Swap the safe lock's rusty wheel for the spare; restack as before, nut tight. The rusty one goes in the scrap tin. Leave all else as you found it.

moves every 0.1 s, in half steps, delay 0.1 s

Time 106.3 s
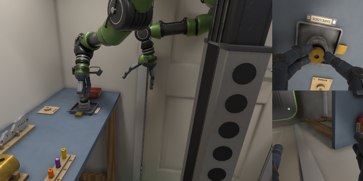C521 R505569460466594504407466510126t500425646i512574647m488574647e590488450 L444580430500600500496500400019t500519644i512483646m488482646e494493384

L500498500500566500500
L500498500500594500500t500471485i500524489m500525489
L498498500500612500500t500473486i500523490m500523490
L498498500500620500500t500469483i500525488m500526488
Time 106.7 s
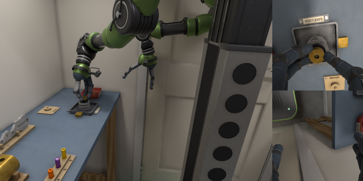C521 R505569460466594504407466510126t500425646i512574647m488574647e590488450 L444580430501600500451501413019t500519644i512483646m488482646e500497378

L498498500500622502500t500466480i500528486m500529486
L500498502500622502500t500465479i500530485m500530485
L500498502500610502500t500464478i500531484m500532484
L500498502502598502500
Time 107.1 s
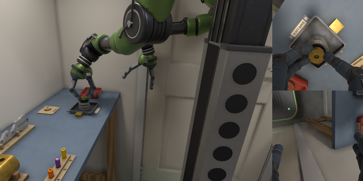C521 R505569459466594504407466510126t500425646i512574647m488574647e590488450 L443580430501600500407501464019t500518644i512483646m488482646e507502368

L500496502502578502500
L500496502502562502500
L500496502500546502500
L500498502500534502500
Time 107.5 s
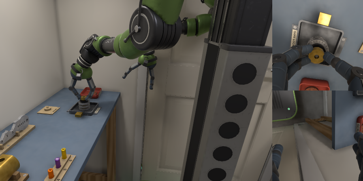C521 R505569459466594504407466510126t500425646i512574647m488574647e590488450 L443580430500600500400500499019t500518644i512483646m488482646e510503363

hold
L500496502502512500500
hold
hold
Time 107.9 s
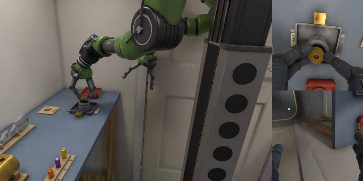C521 R505569459466594504407466510126t500425646i512574647m488574647e590488450 L443580430500600500401500511019t500518644i512483646m488482646e511504361

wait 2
L502496502t500480491i500517493m500517493
Lt500500501i500501500m500501500
L502494502t500501500i500499500m500499500
L502490500t500502500i500498500m500497500
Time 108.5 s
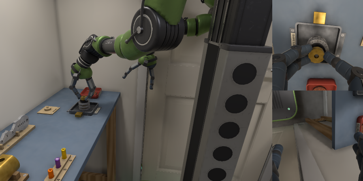C521 R505569460466594504407466510126t500425646i512574647m488574647e590488450 L443580430500600500401500512022t500520645i512481647m488481647e511504361

L502472496504500504500t500503499i500498499m500497499
L509454491509500509500t500508500i500492499m500492500
L536448463517498516500t500518501i500482499m500484500
L565450434522498522500t500515501i500484500m500485500
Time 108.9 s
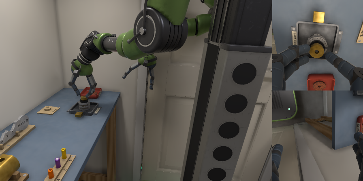C521 R505569460466594504407466510126t500425646i512574647m488574647e590488450 L443575430497600503401497512033t500525644i512476646m488476646e513504359

L585456410528500525500m500489500
L592460403529500527500t500504500
L581468414526500523500
L563476434520500518500
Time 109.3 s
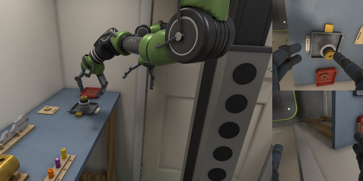C521 R505569459466594504407466510126t500425646i512574647m488574647e590488450 L456567417483597518402481510059t500538645i512462646m488463646e529505337

L538486462t500501500
hold
hold
hold
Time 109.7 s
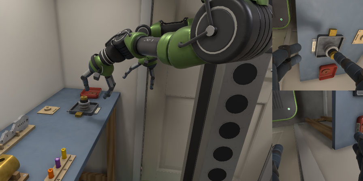C521 R505569459466594504407466510126t500425646i512574647m488574647e590488450 L463565410477594525404474508060t500539645i512462646m488462646e537502323

hold
hold
hold
hold
L500502500
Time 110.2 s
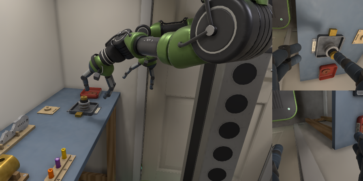C521 R505569459466594504407466510126t500425646i512574647m488574647e590488450 L463565410477594525404474508060t500539645i512462646m488462646e537502323

hold
hold
hold
hold
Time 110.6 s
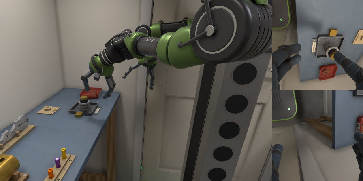C521 R505569459466594504407466510126t500425646i512574647m488574647e590488450 L463565410477594525404474508060t500539645i512462646m488462646e537502323

hold
hold
hold
hold
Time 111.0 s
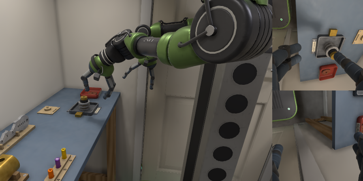C521 R505569459466594504407466510126t500425646i512574647m488574647e590488450 L463565410477594525404474508060t500539645i512462646m488462646e537502323

hold
hold
hold
hold
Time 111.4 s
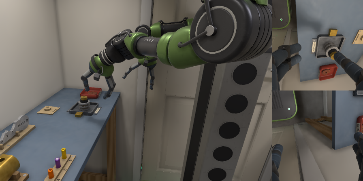C521 R505569459466594504407466510126t500425646i512574647m488574647e590488450 L463565410477594525404474508060t500539645i512462646m488462646e537502323

done
